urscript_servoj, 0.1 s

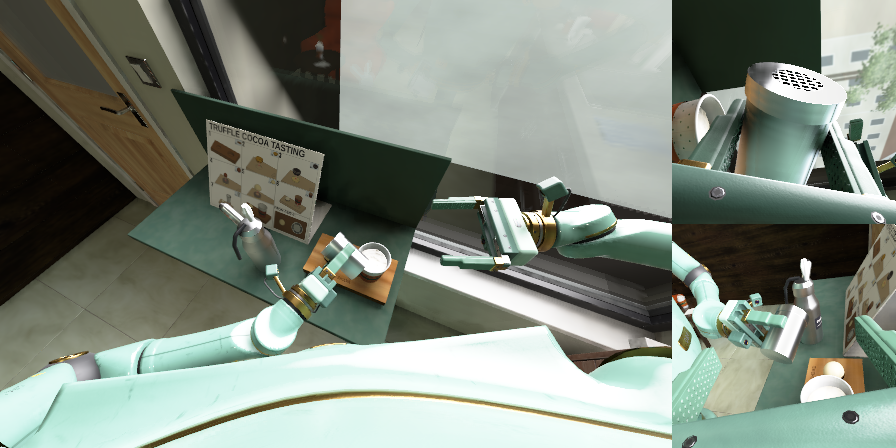R joints 62 93 -96 126 -14 48 -136, 297 -223 323, 22 96 -17, 98 -22 1, 110. L joints 21 32 -82 117 -60 -42 -7, 324 -48 216, 70 -72 1, -27 -25 93, 59. Torso joints 494. Base. Head -6 55. Camera 97 -8 661, 57 -6 -82, -10 -99 0
servoj([1.0876, 1.6246, -1.6732, 2.1983, -0.2401, 0.8360, -2.3807]) # right
rq_move(0) # right
servoj([0.3679, 0.5612, -1.4359, 2.0452, -1.0396, -0.7339, -0.1161]) # left
rq_move(119) # left
set_torso([0.494])
set_base([0.000, 0.000, 0.0000])
set_head([-0.1048, 0.9609])

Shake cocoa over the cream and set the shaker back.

servoj([1.0880, 1.6244, -1.6727, 2.1985, -0.2405, 0.8355, -2.3793]) # right
servoj([0.3902, 0.5829, -1.5027, 2.0158, -1.0864, -0.8106, -0.2791]) # left
rq_move(148) # left
